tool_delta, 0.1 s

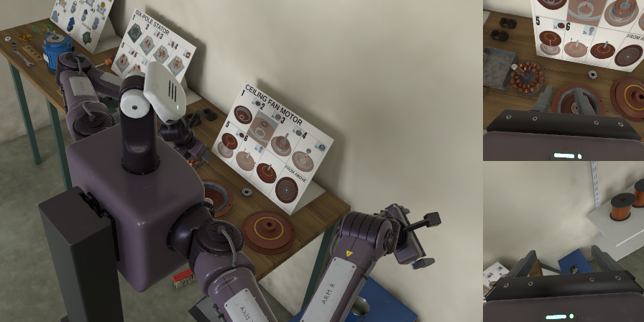R 466 840 716, 66 57 49, 35 33 -87, 110. L -35 1096 1233, 39 81 44, 75 0 -66, 45. Base. Camera 1266, 6 67 74, 100 -9 0

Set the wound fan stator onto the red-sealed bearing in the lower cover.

R500500500 L527457502507500491500 B500500500
